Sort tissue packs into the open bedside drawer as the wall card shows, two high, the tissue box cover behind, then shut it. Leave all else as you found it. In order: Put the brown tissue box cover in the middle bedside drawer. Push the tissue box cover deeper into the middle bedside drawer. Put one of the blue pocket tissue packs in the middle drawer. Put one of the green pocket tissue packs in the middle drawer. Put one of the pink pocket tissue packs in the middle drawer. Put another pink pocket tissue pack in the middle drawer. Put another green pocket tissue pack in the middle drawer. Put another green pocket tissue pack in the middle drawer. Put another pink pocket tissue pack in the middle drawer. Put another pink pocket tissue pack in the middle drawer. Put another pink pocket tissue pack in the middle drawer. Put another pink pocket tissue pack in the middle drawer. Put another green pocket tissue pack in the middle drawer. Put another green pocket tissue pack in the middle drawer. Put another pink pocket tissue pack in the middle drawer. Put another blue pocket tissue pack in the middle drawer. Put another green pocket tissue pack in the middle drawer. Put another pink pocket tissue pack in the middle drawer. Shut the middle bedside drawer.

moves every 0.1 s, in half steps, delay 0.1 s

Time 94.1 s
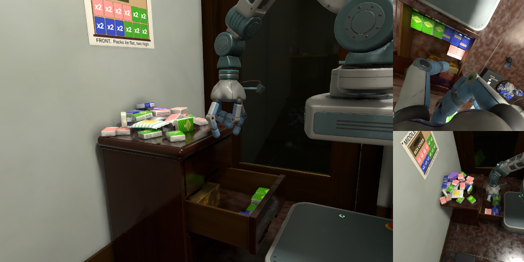C514 R519548461494600493419492441062t500459657i477500597m500540658r515500629e559432429

R422434529503522492500
R409452533503522494500
R401470538503520494500
R398484540503518494500
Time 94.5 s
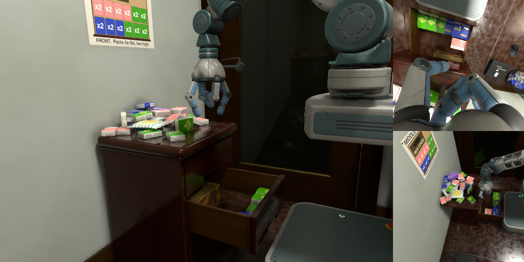C514 R504533466498600497411497455062t500459657i477500597m500540658r515500629e552431428

R398496540502516496500e425542537
R407500537502514498500e431544536
R430500528502510498500e449534526
R455500519502508500500e468524516
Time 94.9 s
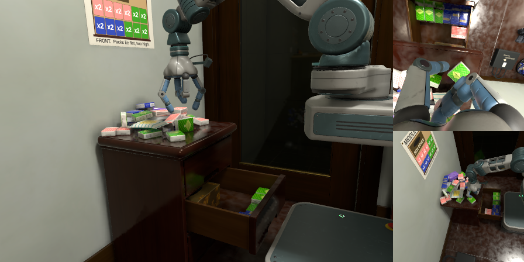C514 R483531474502600499406501466062t500459657i477500597m500540658r515500629e536439436

R479502510e485510510
R494500503e498500504
Re504498498
hold
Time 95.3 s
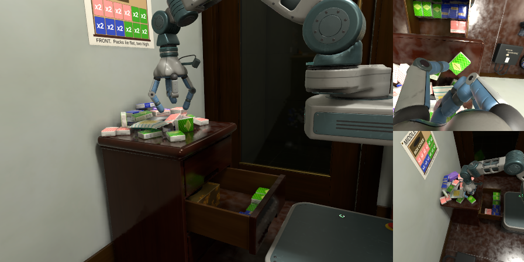C514 R477531477502600499405502470062t500459657i477500597m500540658r515500629e532442439

hold
R500516500
R500536500
R500562500502500502500
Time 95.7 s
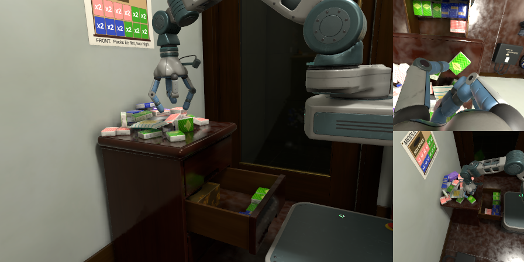C514 R477532477502600499405502470062t500459657i477500597m500540658r515500629e532442439

R500578500502500504500
R502578498
R502566500
R502550500e494530503
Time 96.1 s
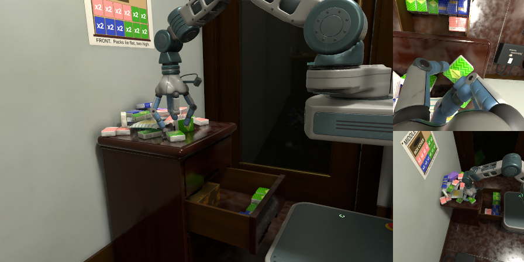C514 R477547477501600500405500469062t500459657i477500597m500540658r515500629e529447441

R500536500e496522502
R500518500
hold
hold
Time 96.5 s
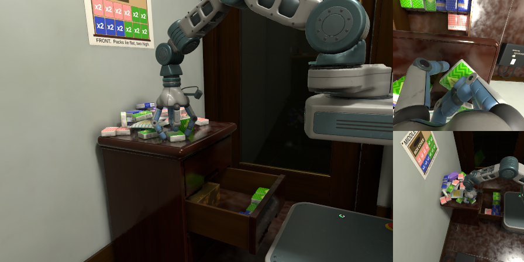C514 R477555477500600500405500470062t500459657i477500597m500540658r515500629e527452442

hold
R500500500
Rt500514501m500491501
hold
Rt500512500m500491500
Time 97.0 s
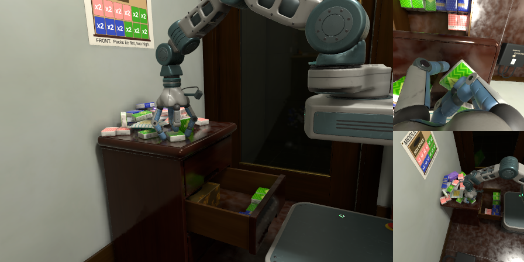C514 R477555477500600500405500470059t500461658i477500597m500540658r515500629e527452442

Rm500490499
Rm500488498
Rm500492499
Rm500496499
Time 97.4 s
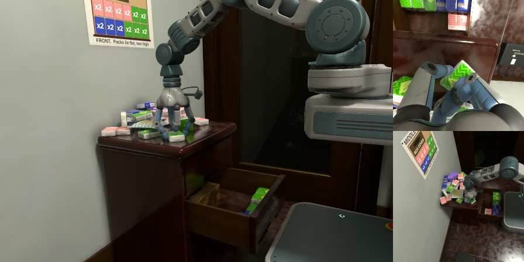C514 R477555477500600500405500470038t500472658i477500597m500529658r515500629e527452442

Rm500499499
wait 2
R500484500
R502464498
R509442495
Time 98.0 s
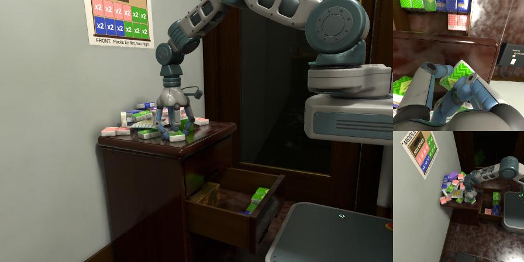C514 R477554477500600500405500470038t500472658i477500597m500528658r515500629e528451441

R515430492
R517438490500500500500
R515456492
R511478493
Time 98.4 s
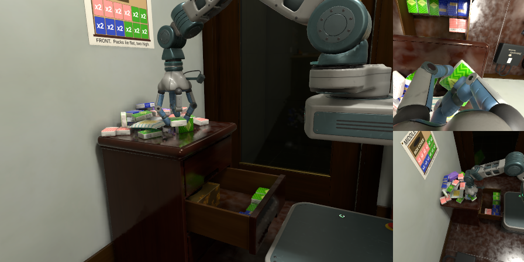C514 R480541475500600500405500470038t500472658i477500597m500528658r515500629e533443438

hold
hold
hold
hold
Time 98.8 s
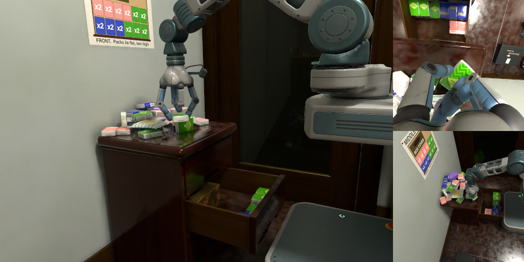C514 R481538474500600500405500469037t500472658i477500597m500528658r515500629e534441437

hold
R516500504500498500500
R535500508500494500500
R565498516500490500500
R588500521500484500500e553478494
